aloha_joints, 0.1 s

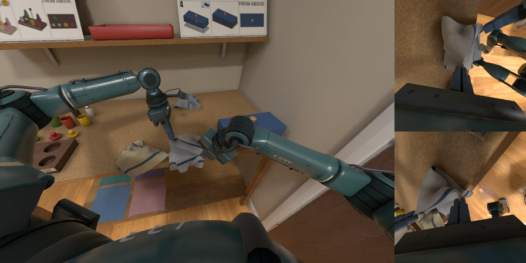R joints 68 14 -76 105 -120 74 -79, 415 104 84, 21 46 -86, -19 -85 -50, 2. L joints 88 62 -84 106 104 -87 -21, 426 243 133, -8 -25 -96, -90 -39 18, 2. Torso joints 301. Base. Head 19 41. Camera 109 27 477, 71 24 -66, 32 -95 0
[1.529, 1.074, -1.462, 1.852, 1.810, -1.520, -0.365, 0.02, 1.179, 0.241, -1.334, 1.831, -2.097, 1.294, -1.380, 0.01, 0.301, 0.000, 0.000, 0.000, 0.330, 0.722]

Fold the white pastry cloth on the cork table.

[1.510, 1.094, -1.459, 1.871, 1.848, -1.521, -0.354, 0.01, 1.178, 0.241, -1.334, 1.831, -2.098, 1.293, -1.380, 0.00, 0.301, 0.000, 0.000, 0.000, 0.330, 0.722]
